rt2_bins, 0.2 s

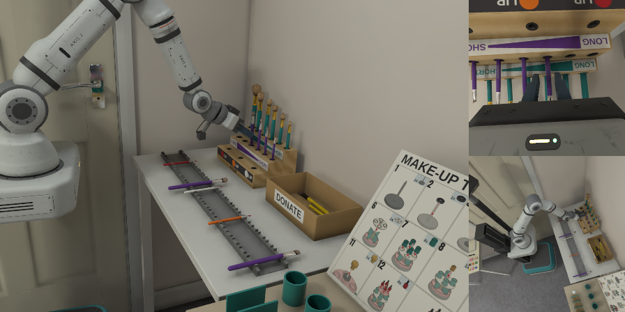R 700 154 130, 81 20 -55, -23 97 1, 26. Camera 259 -1057 522, 29 89 -35, 95 -30 4

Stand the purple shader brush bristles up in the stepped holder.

0 113 99 129 116 146 124 194
